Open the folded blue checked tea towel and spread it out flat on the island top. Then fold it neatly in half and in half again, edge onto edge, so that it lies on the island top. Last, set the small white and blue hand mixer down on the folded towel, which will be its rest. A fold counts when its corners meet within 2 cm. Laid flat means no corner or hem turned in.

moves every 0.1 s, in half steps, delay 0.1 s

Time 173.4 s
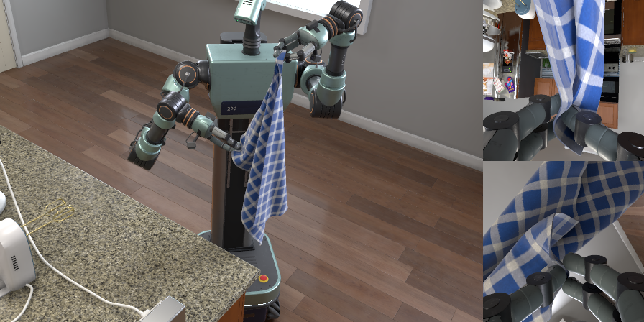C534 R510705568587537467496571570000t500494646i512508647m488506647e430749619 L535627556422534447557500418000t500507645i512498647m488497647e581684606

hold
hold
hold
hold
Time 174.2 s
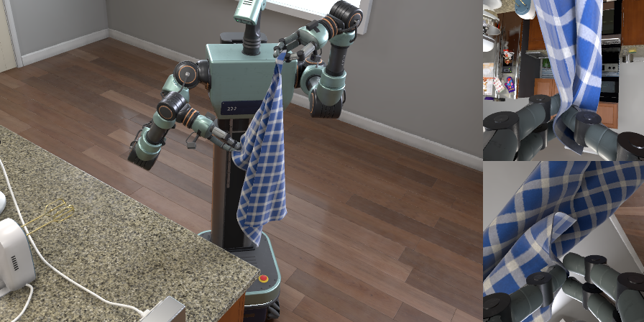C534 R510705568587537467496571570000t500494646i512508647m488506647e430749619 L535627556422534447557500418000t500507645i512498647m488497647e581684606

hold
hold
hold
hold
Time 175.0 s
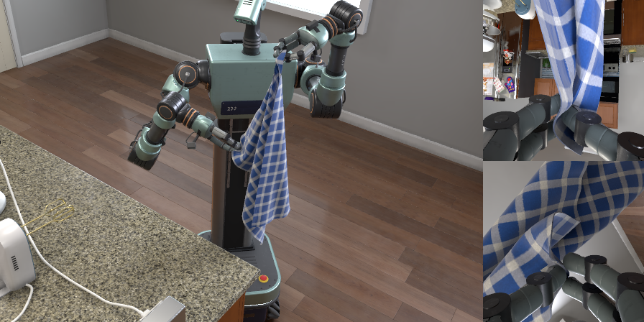C534 R510705568587537467496571570000t500494646i512508647m488506647e430749619 L535627556422534447557500418000t500507645i512498647m488497647e581684606

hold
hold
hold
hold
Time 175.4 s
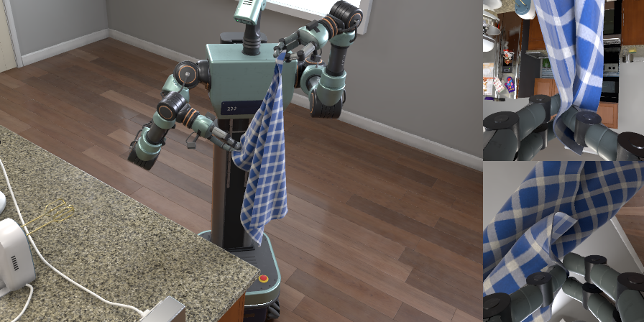C534 R510705568587537467496571570000t500494646i512508647m488506647e430749619 L535627556422534447557500418000t500507645i512498647m488497647e581684606

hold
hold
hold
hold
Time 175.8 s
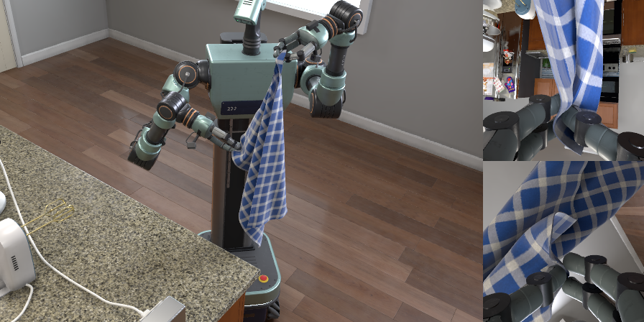C534 R510705568587537467496571570000t500494646i512508647m488506647e430749619 L535627556422534447557500418000t500507645i512498647m488497647e581684606

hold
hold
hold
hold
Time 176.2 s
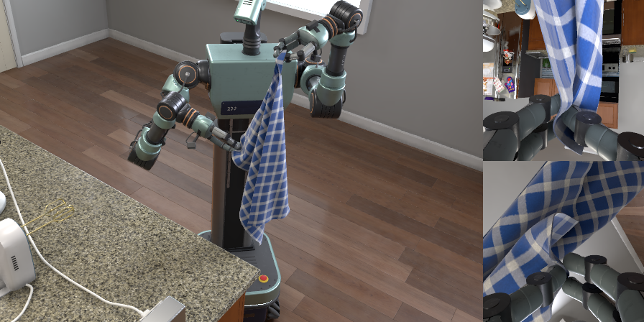C534 R510705568587537467496571570000t500494646i512508647m488506647e430749619 L535627556422534447557500418000t500507645i512498647m488497647e581684606

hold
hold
Rt500508495i500493496m500494496
Rt500497498i500502498m500503498
Rt500488500i500510500m500512500
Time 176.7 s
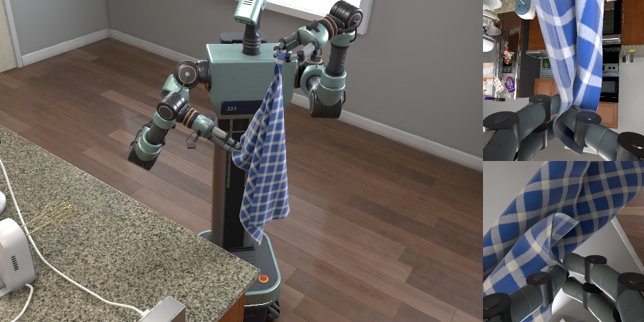C534 R510705568587537467496571570000t500493646i512508647m488506647e430749619 L535627556422534447557500418000t500507645i512499647m488497647e581684606

Rt500487501i500511500m500513501
Rm500511501
Rm500505500
hold
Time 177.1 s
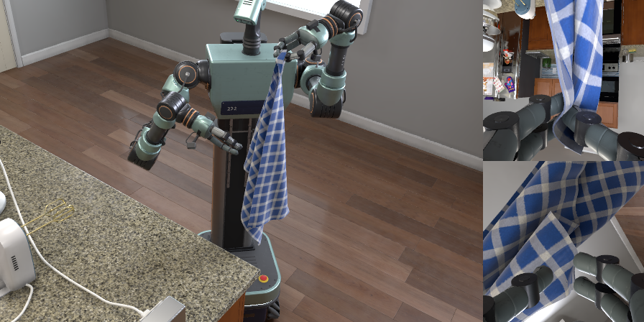C534 R510705568587538467496571570019t500481646i512518647m488517647e430749619 L535626556422534447557500418000t500507645i512499647m488497647e581683606

hold
hold
hold
hold
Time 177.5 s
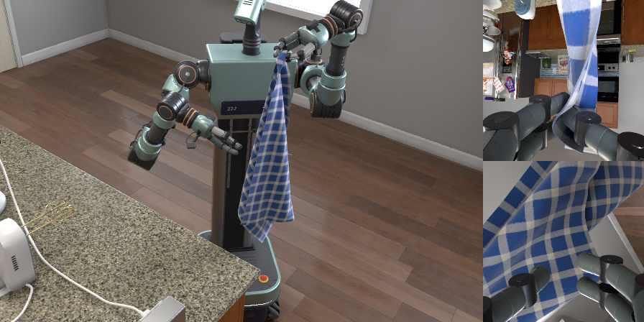C534 R510705568587538467496571570022t500480646i512519647m488519646e430749619 L535626556422534447557500418000t500507645i512499647m488497647e581683606

hold
hold
R504498503
hold
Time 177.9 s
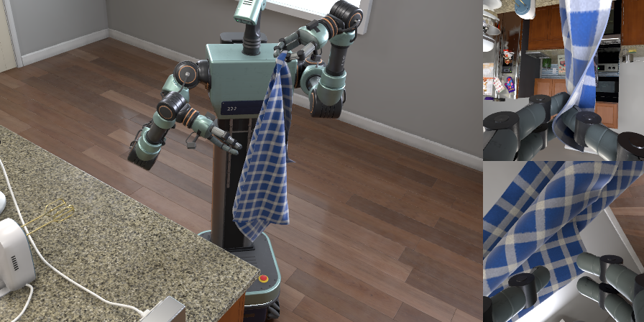C534 R510705568587538467496571570022t500480646i512519647m488519646e430749619 L535626556422534447557500418000t500507645i512499647m488497647e581684606

hold
R501498502
hold
hold
